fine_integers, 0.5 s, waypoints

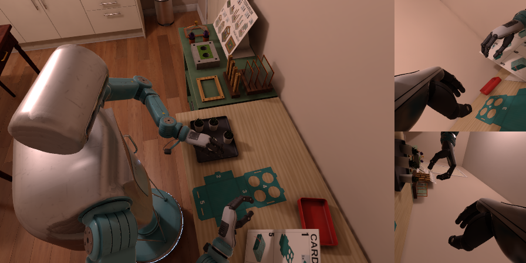R 433 -297 194, 95 8 -32, 16 75 65, 30, tips 15 24 125, 21 69 126, 4 69 125. L 434 -65 163, 49 -51 -71, -50 50 -71, 29, tips 15 -24 125, 21 -69 125, 4 -69 125. Base. Camera 220 -385 917, 21 50 -84, 91 -42 -2
43305,-29704,19420,6370,18262,5633,2990,1515,2428,12455,2107,6910,12555,410,6926,12492,43367,-6473,16255,-10151,24700,-10299,2936,1522,-2447,12456,2111,-6885,12547,418,-6882,12490,0,0,0

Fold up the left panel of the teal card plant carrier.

42001,-23349,7809,14404,21001,6648,2979,1468,2451,12376,2108,6959,12480,409,6930,12488,41602,-7967,7915,-8502,24087,-8775,2954,1461,-2426,12454,2106,-6875,12564,418,-6899,12497,-8,9,0
